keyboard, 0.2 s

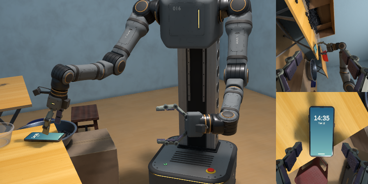R -371 488 1212, -32 95 6, 19 0 98, 96. L 43 420 1018, -100 -2 3, 2 -98 21, 96. Camera 535, -2 28 96, 100 6 0

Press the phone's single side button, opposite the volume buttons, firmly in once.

R> d6 r32 w6
